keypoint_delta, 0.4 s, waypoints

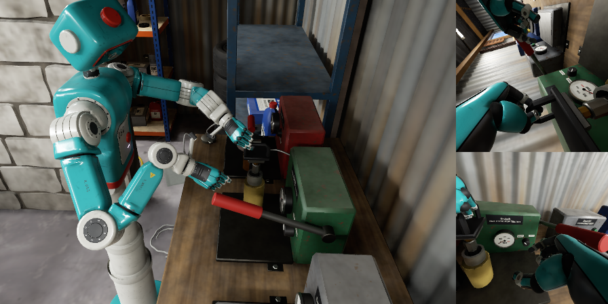R -12 513 623, 47 72 52, 78 -6 -62, 21, tips 10 10 82, 10 52 83, 4 28 49, -7 27 43, -14 26 39. L 66 482 709, 78 62 -6, -6 17 98, 0, tips 6 -28 79, 12 -28 80, 4 -30 41, -7 -28 37, -14 -28 33. Camera 720, 0 57 82, 100 -1 0

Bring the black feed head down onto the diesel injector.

R500500499503500498496500504t500500500m500500500l500500500 L500500500498504517501497482t502519502i500480503m500501506r500501502l500501502
